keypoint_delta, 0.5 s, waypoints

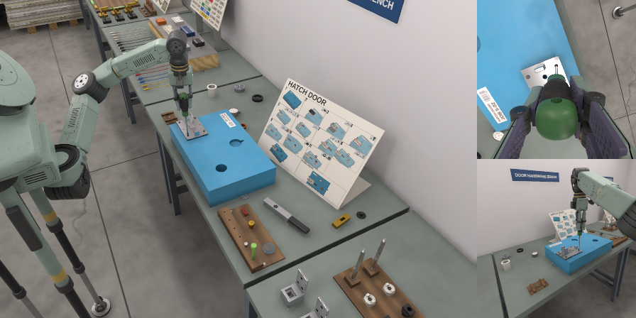R -211 782 1195, 0 100 1, -100 0 -8, 30. Base. Camera 1042, 0 67 74, 100 0 0

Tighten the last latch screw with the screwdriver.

R499495500464499479538500519 B500500500
